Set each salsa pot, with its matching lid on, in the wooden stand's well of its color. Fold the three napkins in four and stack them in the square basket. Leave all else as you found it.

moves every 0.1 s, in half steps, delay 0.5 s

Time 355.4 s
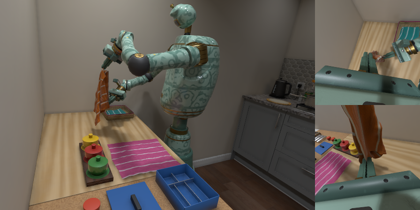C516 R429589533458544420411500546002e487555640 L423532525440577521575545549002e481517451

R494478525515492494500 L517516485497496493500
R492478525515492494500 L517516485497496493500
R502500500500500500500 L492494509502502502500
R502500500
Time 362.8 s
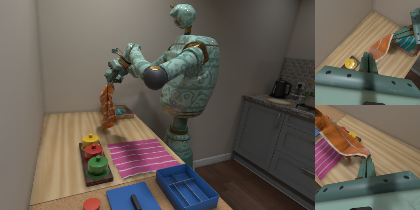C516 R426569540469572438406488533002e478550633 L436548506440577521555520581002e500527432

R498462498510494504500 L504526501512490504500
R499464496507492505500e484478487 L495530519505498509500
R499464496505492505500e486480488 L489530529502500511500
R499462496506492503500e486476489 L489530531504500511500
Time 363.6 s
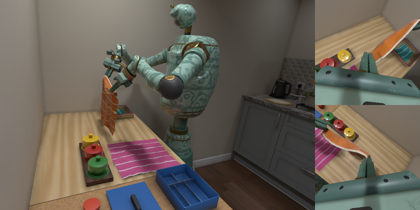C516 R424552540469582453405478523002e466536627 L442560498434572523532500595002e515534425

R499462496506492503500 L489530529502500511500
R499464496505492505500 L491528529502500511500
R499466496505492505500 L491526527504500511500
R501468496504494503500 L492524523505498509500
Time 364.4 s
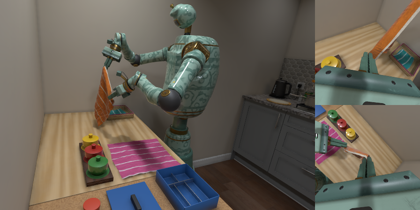C516 R423536538469585456405471510002e460523623 L437573511423558526533500595002e516549435

L502506498
hold
hold
hold
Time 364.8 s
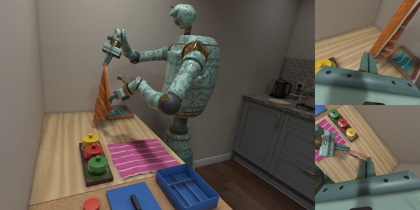C516 R423532537470585458405469506002e458519621 L435577515420553528533499595002e517553439

hold
hold
hold
hold
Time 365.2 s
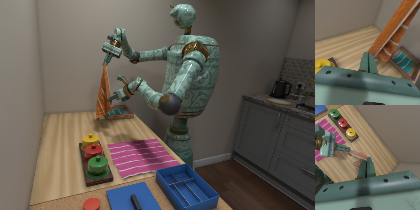C516 R423531537470585457405469505002e458519621 L435577516420552528532499595002e518554439

hold
hold
hold
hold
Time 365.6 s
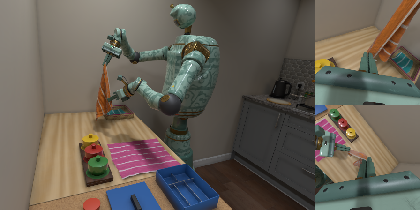C516 R423531537470585458405469505002e458519621 L435577516420552528532499595002e518554439

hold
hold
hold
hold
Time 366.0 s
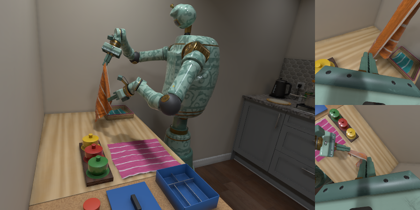C516 R423531537470585458405469505002e458519621 L435577516420552528532499595002e518554439

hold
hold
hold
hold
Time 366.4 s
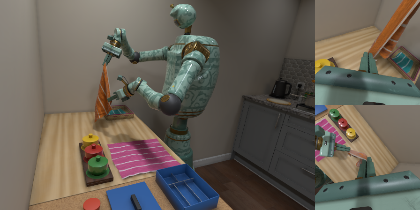C516 R423531537470585458405469505002e458519621 L435577516420552528532499595002e518554439

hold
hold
L500498500500500500500
hold
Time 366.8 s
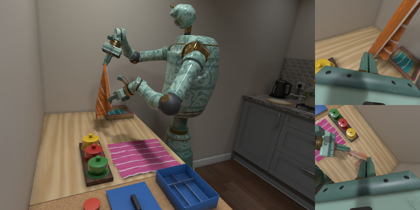C516 R423531537470585458405469505002e458519621 L435577516420552528532499595002e518554439

L502502498
hold
L502504498498500498513
L503506496
L503504496496500497515
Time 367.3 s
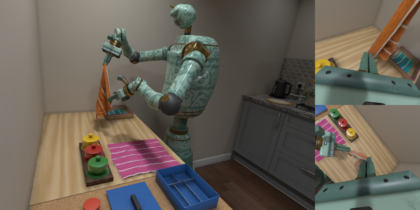C516 R423531537470585457405469505002e458519621 L435577516419552528532499595002e518554439

L502502498
L502500500498500500500
L502500500498500500500
hold
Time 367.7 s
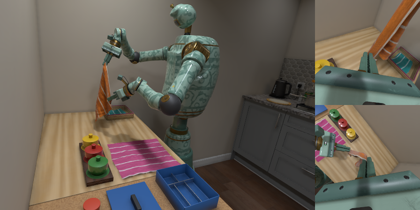C516 R423531537469585457405469506002e458518621 L435577516419552528533499595015e518554439

hold
hold
L500498500
hold
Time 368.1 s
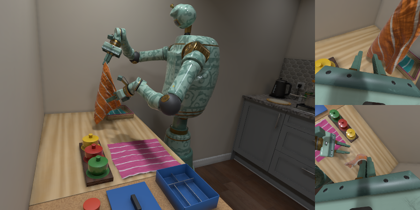C516 R423531537469585457405469506002e458518621 L435578515420553527533500595030e518554439

hold
hold
hold
hold
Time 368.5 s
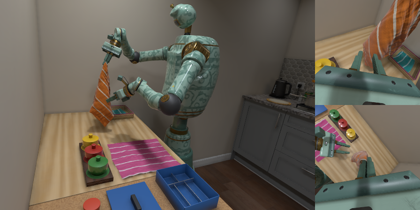C516 R423531537469585457405469506002e458518621 L435578515420553527533501595030e518554439

hold
hold
L511498498
L523498496
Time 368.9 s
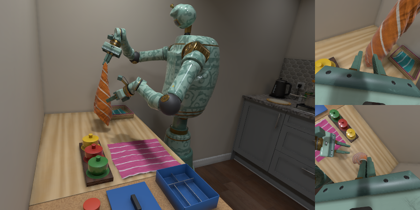C516 R423531537469585457405469506002e458518621 L435578515420553527533501595030e517554439

L534500491502500502500
L540502490503500505500
L539508496503500505500
L536516504501500504500
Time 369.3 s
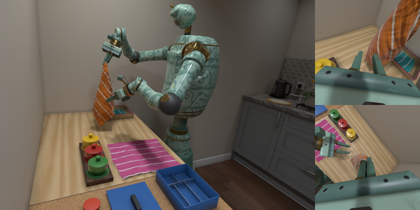C516 R423531537469585457405469506002e458518621 L435578515420553527533501595030e517554439

L528526515501502504500
L519532521501504504500
L514534525e508514513
L512534524500504502500e504514515
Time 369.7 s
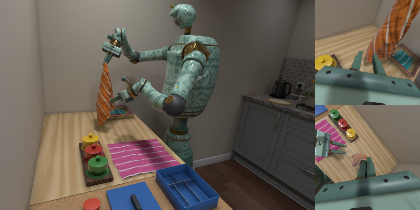C516 R423531537469585457405469506002e458518621 L442578514419552528533500595030e523554437

L510532524500504502500
L511530522502504502500
L510522516
L507514509
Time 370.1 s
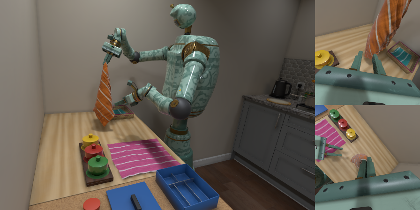C516 R423531537469585457405469506002e458518621 L448583516418549530534500594030e529557438

L503506505
hold
L500500500
hold
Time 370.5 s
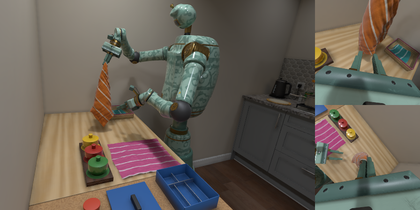C516 R423531537469585457405469506002e458518621 L450590522418548532537500593030e530561441

hold
hold
hold
hold
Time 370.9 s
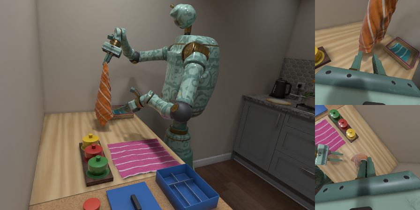C516 R423531537469585457405469506002e458518621 L451592523418547533537500593030e531562442

hold
hold
hold
hold
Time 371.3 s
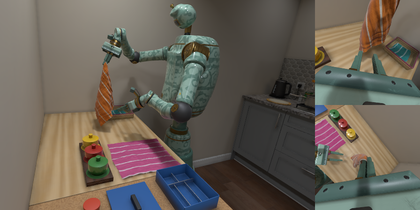C516 R423531537469585457405469506002e458518621 L451592523418547533537500593030e531562442

hold
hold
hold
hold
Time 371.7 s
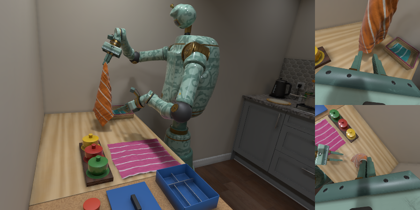C516 R423531537469585457405469506002e458518621 L451592523418547533537500593030e531562442

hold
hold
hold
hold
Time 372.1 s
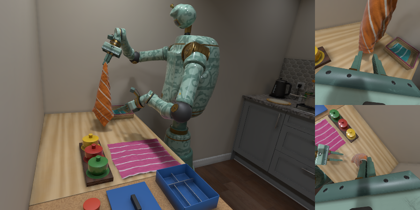C516 R423531537469585457405469506002e458518621 L451592523418547533537500593030e531562442

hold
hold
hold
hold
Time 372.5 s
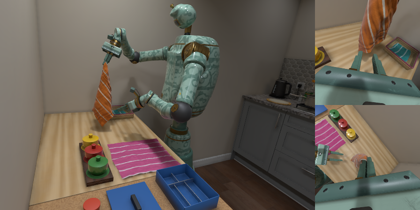C516 R423531537469585457405469506002e458518621 L451592523418547533537500593030e531562442

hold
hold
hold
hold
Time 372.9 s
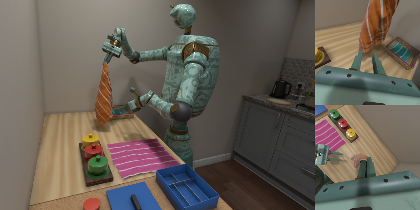C516 R423531537469585457405469506002e458518621 L451592523418547533537500593030e531562442

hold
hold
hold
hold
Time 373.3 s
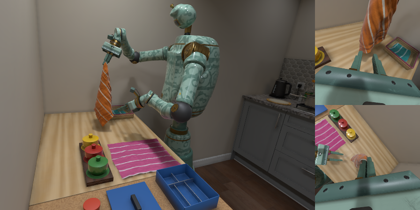C516 R423531537469585457405469506002e458518621 L451592523418547533537500593030e531562442

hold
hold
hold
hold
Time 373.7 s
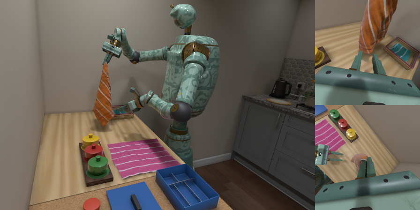C516 R423531537469585457405469506002e458518621 L451592523418547533537500593030e531562442

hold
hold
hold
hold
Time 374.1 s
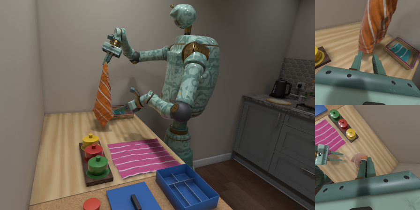C516 R423531537469585457405469506002e458518621 L451592523418547533537500593030e531562442

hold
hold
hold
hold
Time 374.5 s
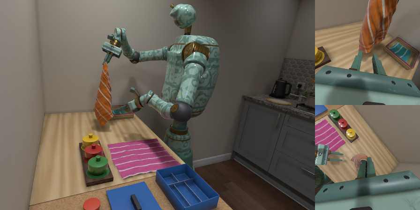C516 R423531537469585457405469506002e458518621 L451592523418547533537500593030e531562442

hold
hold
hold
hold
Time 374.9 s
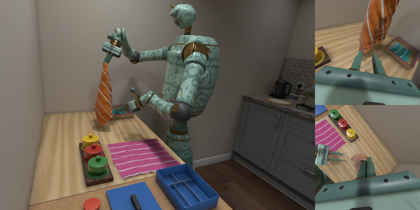C516 R423531537469585457405469506002e458518621 L451592523418547533537500593030e531562442

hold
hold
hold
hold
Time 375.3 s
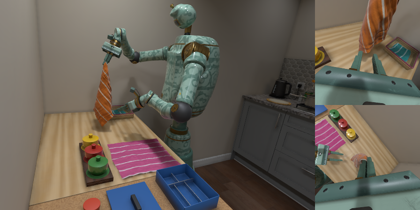C516 R423531537469585457405469506002e458518621 L451592523418547533537500593030e531562442

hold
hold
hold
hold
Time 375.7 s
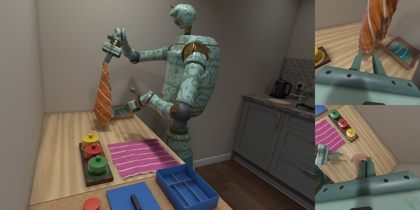C516 R423531537469585457405469506002e458518621 L451592523418547533537500593030e531562442

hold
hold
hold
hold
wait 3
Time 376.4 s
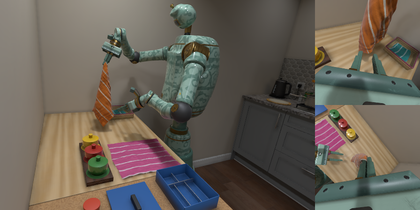C516 R423531537469585457405469506002e458518621 L451592523418547533537500593030e531562442

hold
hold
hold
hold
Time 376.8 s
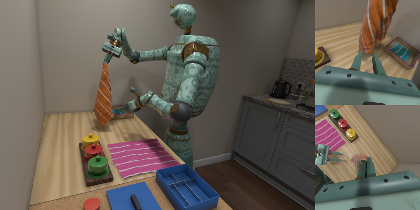C516 R423531537469585457405469506002e458518621 L451592523418547533537500593030e531562442

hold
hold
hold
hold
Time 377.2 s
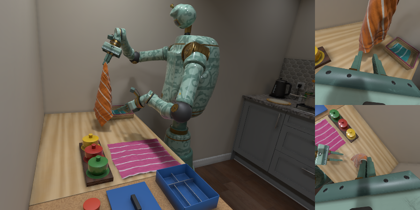C516 R423531537469585457405469506002e458518621 L451592523418547533537500593030e531562442

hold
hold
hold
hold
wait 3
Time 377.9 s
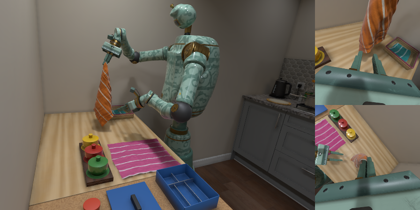C516 R423531537469585457405469506002e458518621 L451592523418547533537500593030e531562442

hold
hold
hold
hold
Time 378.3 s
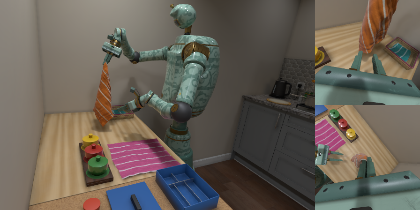C516 R423531537469585457405469506002e458518621 L451592523418547533537500593030e531562442

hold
R502498500502496502500 L500498500500502500500
R502498500506490503500 L500500498
R502498502507486505500 L501500496500502500500
R502500502509484508500 L501500496500504500500
R502498502509482510500 L501498496500504500500
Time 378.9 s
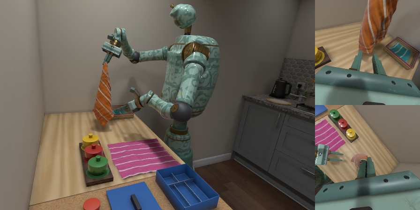C516 R423531537469585457405469506002e458518621 L451592523418547533537500593030e531562442

R500498500509480508500 L501500494500504500500
R502498500509480508500 L501500494500504502500
R502498500509482508500 L501500494500504502500
R502498502509482508500 L501500496500504500500
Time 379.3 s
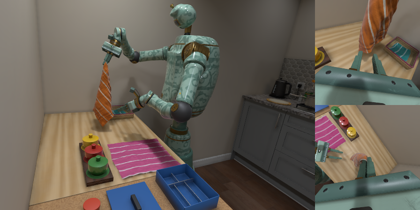C516 R423531537470586458406467499002e458518621 L451592522419547534538500592030e531561441

R502498502509482508500 L501500496500504500500
R502500502509480508500 L501500494500504500500
R502500502509480508500 L501500494500504500500
R502498500509482510500 L501500496500504500500
